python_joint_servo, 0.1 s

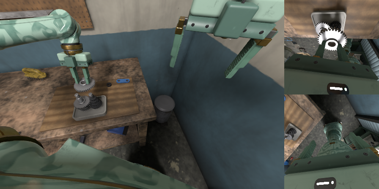R joints 126 20 -85 103 -99 121 -135, 346 -38 399, 0 0 -100, 0 -100 0, 110. L joints 118 72 -115 105 152 -122 89, 360 389 209, -32 -9 -94, 27 -96 0, 37. Torso joints 392. Base. Camera 120 24 542, 59 20 -78, 32 -95 0
right.servo_j([2.199, 0.346, -1.476, 1.798, -1.725, 2.116, -2.349])
right.gripper.move(0.110)
left.servo_j([2.056, 1.257, -2.014, 1.832, 2.654, -2.130, 1.560])
left.gripper.move(0.037)
torso.move(0.392)
base.move(0.000, 0.000, 0.000)

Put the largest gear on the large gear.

right.servo_j([2.199, 0.347, -1.477, 1.800, -1.725, 2.116, -2.349])
left.servo_j([2.116, 1.399, -2.034, 1.913, 2.690, -2.250, 1.596])
left.gripper.move(0.022)
